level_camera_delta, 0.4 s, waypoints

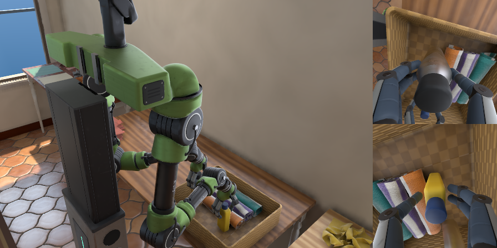R 181 1009 1024, 0 100 0, -86 0 -51, 49, tips 0 -33 146, 12 33 147, -12 33 147. L 63 951 1148, 0 100 0, 66 0 75, 50, tips 0 34 145, 12 -34 146, -12 -32 146. Base. Camera 1920, 0 48 88, 100 -1 0

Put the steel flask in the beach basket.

R500500500500500500517t500492500i500508500m500509500 L499530500500500500485t500481496i500516497m500516497 B500500500
